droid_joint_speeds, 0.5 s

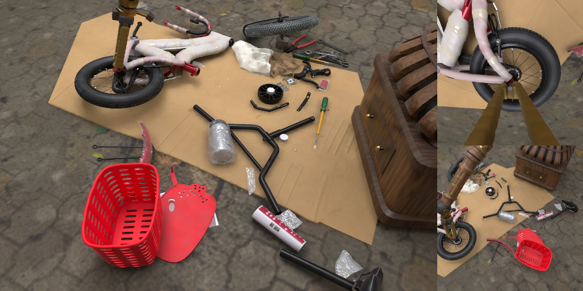R joints 17 101 24 10 39 139, 1222 -342 180, 31 1 -95, -27 96 -8, 14. Camera 759 865 1033, 3 -67 -74, -100 -6 1

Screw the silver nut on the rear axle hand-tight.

[0.00, -0.01, 0.02, -0.01, -0.02, 0.68, 0.92]
